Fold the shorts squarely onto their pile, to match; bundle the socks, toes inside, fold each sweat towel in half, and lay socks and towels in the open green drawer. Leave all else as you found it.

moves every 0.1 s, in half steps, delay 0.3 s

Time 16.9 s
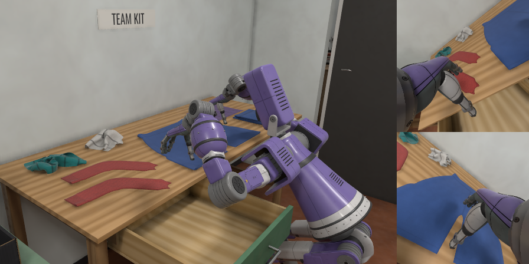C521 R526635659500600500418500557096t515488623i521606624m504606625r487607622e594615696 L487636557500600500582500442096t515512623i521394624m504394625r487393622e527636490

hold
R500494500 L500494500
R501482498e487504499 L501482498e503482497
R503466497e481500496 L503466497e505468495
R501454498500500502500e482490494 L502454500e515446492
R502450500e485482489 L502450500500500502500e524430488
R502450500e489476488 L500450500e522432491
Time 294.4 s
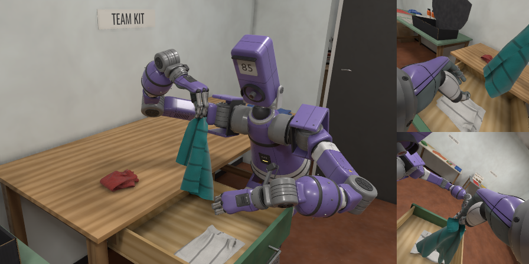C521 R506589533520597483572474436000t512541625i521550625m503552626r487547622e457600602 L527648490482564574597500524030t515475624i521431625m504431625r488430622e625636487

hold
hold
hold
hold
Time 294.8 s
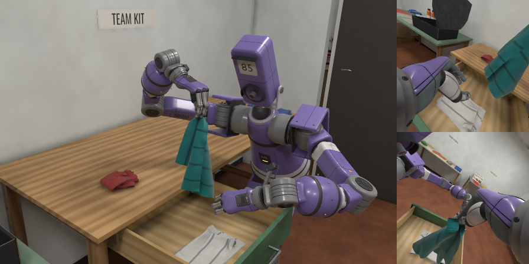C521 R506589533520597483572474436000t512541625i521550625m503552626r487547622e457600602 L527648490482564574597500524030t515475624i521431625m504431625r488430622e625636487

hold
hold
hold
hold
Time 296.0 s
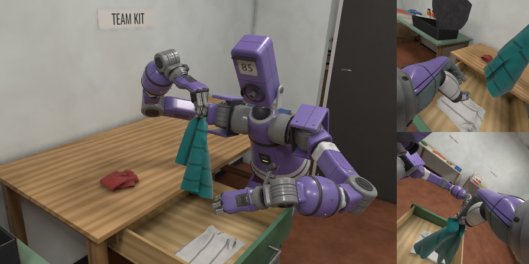C521 R506589533520597483572474436000t512541625i521550625m503552626r487547622e457600602 L527648490482564574597500524030t515475624i521431625m504431625r488430622e625636487

hold
hold
hold
hold
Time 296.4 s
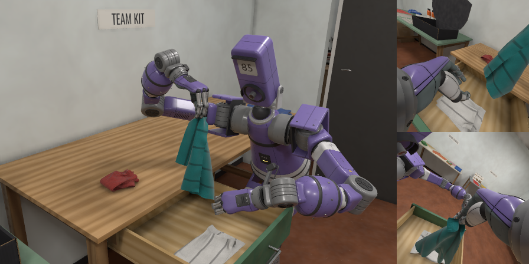C521 R506589533520597483572474436000t512541625i521550625m503552626r487547622e457600602 L527648490482564574597500524030t515475624i521431625m504431625r488430622e625636487

hold
hold
hold
hold
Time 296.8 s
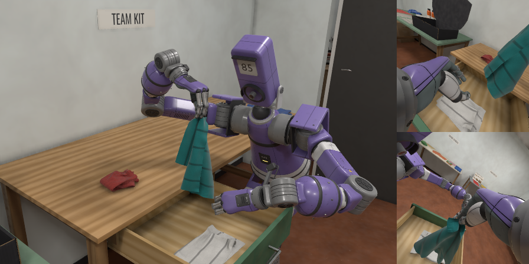C521 R506589533520597483572474436000t512541625i521550625m503552626r487547622e457600602 L527648490482564574597500524030t515475624i521431625m504431625r488430622e625636487

hold
hold
hold
hold
hold
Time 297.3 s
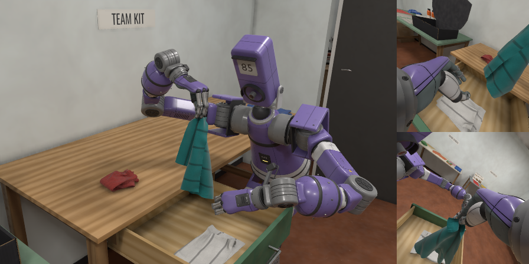C521 R506589533520597483572474436000t512541625i521550625m503552626r487547622e457600602 L527648490482564574597500524030t515475624i521431625m504431625r488430622e625636487

hold
R506502501500494500500 L495492497500504500500t500503500i500497500m500497500r500497500
R515502503500486500500 L491484496500510500500t500506500i500494500m500494500r500494500
R523504503500478500500 L484474493498518500500
R529504501500474500500 L482468494498524500500
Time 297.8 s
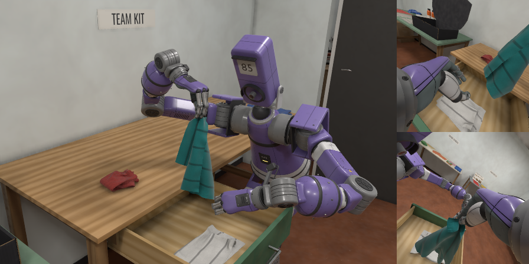C521 R507589534520597483573474437000t512541625i521550625m503552626r487547622e457600602 L526647490483564575597500523031t515476624i521430625m504430625r488430622e625636487

R533504501500472500500 L480464494498526500500
R535506502502470500500 L481462496498526499500
R535506500502470500500 L482464500498526499500
R534506498500472500500 L484466502498526500500
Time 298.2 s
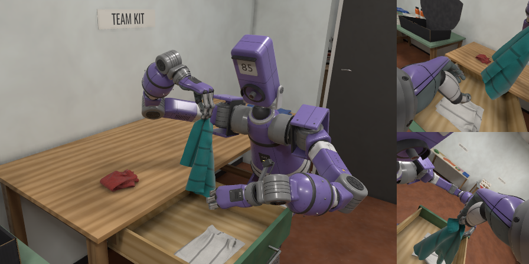C521 R513589534522597487583474451000t512541625i521549625m503552626r487547622e458601596 L523641489494565576600501507041t515481624i521425625m504425625r488425622e613633485

R534504498500470500500 L484466504498526500500
R534504498500470500500 L485468506498524500500
R536506496500470500500e516496463 L485468508498524499500
R536506494500472500500e520496463 L488470509500524498500
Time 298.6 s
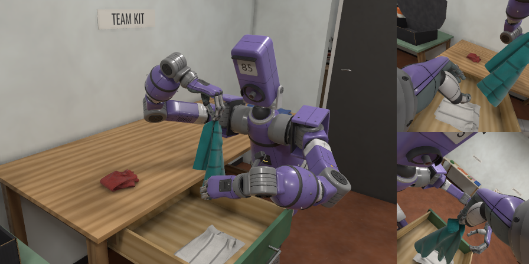C521 R521591534525597493593474472000t512541625i521549625m503552626r487547622e461602588 L520633489510566574599500486041t515481624i521425625m504425625r488424622e600627485

R534504494500472500500 L489470513502524500500
R536506494500470500500 L489472515502524500500
R537506491500472500500 L491472514502522500500
R537506491500472500500 L491472516502522500500
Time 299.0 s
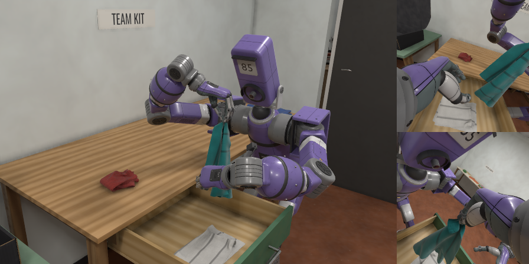C521 R527592533526597498596474490000t511541625i521549625m503552626r487547622e465602579 L518627491522566572596500471041t515481624i521425625m504425625r488424622e588620486

R537506491500470500500 L492472520502524500500
R537504489500472500500 L493474522501522498500
R531504491500478500500 L494478520501518498500e471460517
R521502493500484500500 L497486513500514500500e487464513
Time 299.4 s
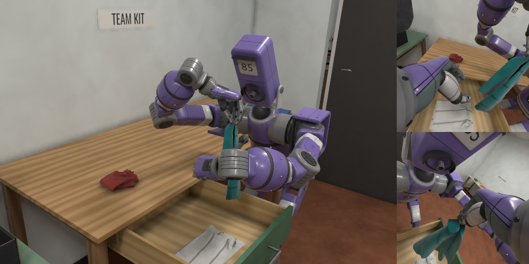C521 R535593532526597503596474511000t511542625i521549625m503553626r487547622e472602569 L517621494534565568590500456041t515481624i521425625m504425625r488424622e577614490

R512502497500490500500 L499492506e495476503
hold
hold
hold
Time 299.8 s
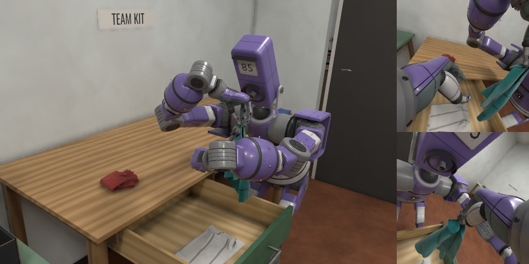C521 R540594531525597507594474523000t511542624i521549625m503553627r487547622e477602564 L516618497541565564585500447041t515481624i521425625m504425625r488424622e572608493

hold
hold
hold
hold
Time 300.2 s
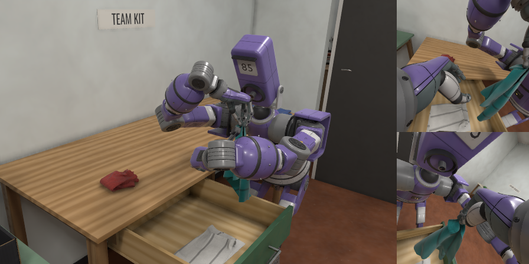C521 R540594531525597507594474523000t511542624i521549625m503553627r487547622e477602564 L516618497541565565585500447041t515481624i521425625m504425625r488424622e573607493

hold
hold
hold
hold
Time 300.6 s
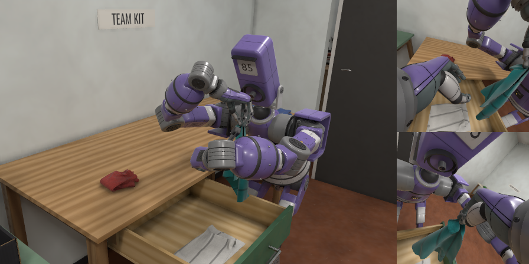C521 R540594531525597507594474523000t511542624i521549625m503553627r487547622e477602564 L516618497541565565585500447041t515481624i521425625m504425625r488424622e573607493

hold
hold
hold
hold
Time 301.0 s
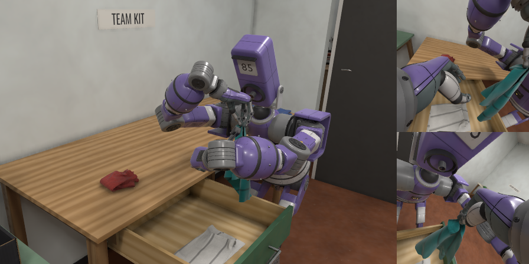C521 R540594531525597507594474523000t511542624i521549625m503553627r487547622e477602564 L516618497541565565585500447041t515481624i521425625m504425625r488424622e573607493

hold
hold
hold
hold
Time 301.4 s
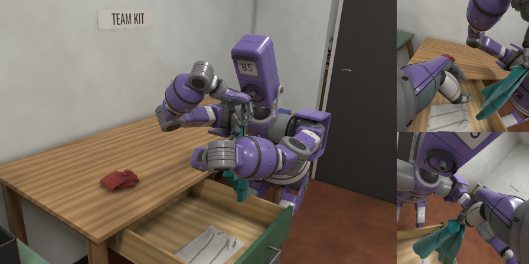C521 R540594531525597507594474523000t511542624i521549625m503553627r487547622e477602564 L516618497541565565585500447041t515481624i521425625m504425625r488424622e573607493

hold
hold
hold
hold
